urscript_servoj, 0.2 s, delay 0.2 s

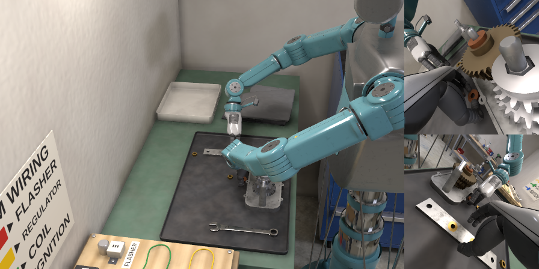R joints 59 36 -82 67 110 -54 -82, 464 -171 37, 0 3 -100, -6 100 3, 52, tips 15 14 125, 24 80 125, 6 81 125. L joints 63 12 -101 66 96 -32 -46, 425 -28 0, 0 0 -100, -5 100 0, 12, tips 18 -27 106, 18 -64 107, 6 -44 69. Torso joints 394. Base. Camera 291 1300 1089, 17 -82 -56, -98 -18 -3
servoj([1.0248, 0.6330, -1.4332, 1.1697, 1.9272, -0.9361, -1.4279]) # right
rq_move(118) # right
set_thumb([0.015, 0.014, 0.125]) # right
set_index([0.024, 0.080, 0.125]) # right
set_middle([0.006, 0.081, 0.125]) # right
servoj([1.0925, 0.2180, -1.7654, 1.1479, 1.6769, -0.5552, -0.8030]) # left
rq_move(224) # left
set_thumb([0.018, -0.027, 0.106]) # left
set_index([0.018, -0.064, 0.107]) # left
set_middle([0.006, -0.044, 0.069]) # left
set_torso([0.394])
set_base([0.000, 0.000, 0.0000])

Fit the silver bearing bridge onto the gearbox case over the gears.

servoj([1.0244, 0.6327, -1.4331, 1.1689, 1.9274, -0.9360, -1.4286]) # right
set_index([0.024, 0.080, 0.126]) # right
set_middle([0.007, 0.081, 0.125]) # right
servoj([1.2551, 0.3261, -1.8453, 1.4458, 1.4842, -0.5308, -0.3912]) # left
rq_move(255) # left
set_thumb([0.018, -0.030, 0.104]) # left
set_index([0.019, -0.056, 0.105]) # left
set_middle([0.006, -0.044, 0.064]) # left
set_base([0.000, 0.000, -0.0001])
